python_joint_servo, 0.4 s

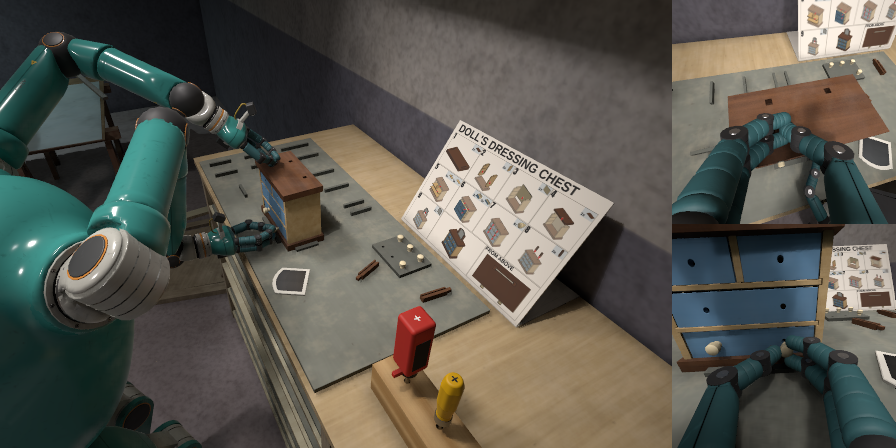R joints 144 -7 -143 112 73 -99 -89, 495 -103 49, 87 -50 -5, -50 -87 1, 3, tips 0 -11 145, 12 10 146, -12 8 146. L joints 141 54 -101 107 -104 38 -35, 578 -58 198, 52 -50 -69, -69 -72 0, 0, tips 0 4 143, 12 -1 145, -12 0 145. Torso joints 380. Base. Camera -87 -716 689, 66 46 -60, 57 -82 0
right.servo_j([2.514, -0.114, -2.503, 1.960, 1.268, -1.722, -1.546])
right.gripper.move(0.003)
right.move_thumb(0.000, -0.011, 0.145)
right.move_index(0.012, 0.010, 0.146)
right.move_middle(-0.012, 0.008, 0.146)
left.servo_j([2.460, 0.939, -1.765, 1.875, -1.809, 0.663, -0.617])
left.gripper.move(0.000)
left.move_thumb(0.000, 0.004, 0.143)
left.move_index(0.012, -0.001, 0.145)
left.move_middle(-0.012, 0.000, 0.145)
torso.move(0.380)
base.move(0.000, 0.000, 0.000)

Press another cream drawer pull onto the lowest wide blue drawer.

right.servo_j([2.482, -0.135, -2.513, 1.872, 1.328, -1.759, -1.584])
right.gripper.move(0.000)
right.move_thumb(0.000, -0.003, 0.142)
right.move_index(0.012, 0.003, 0.144)
right.move_middle(-0.012, 0.004, 0.145)
left.servo_j([2.459, 0.939, -1.766, 1.875, -1.809, 0.663, -0.617])
left.move_thumb(0.000, -0.010, 0.136)
left.move_index(0.012, 0.010, 0.139)
left.move_middle(-0.012, 0.011, 0.139)
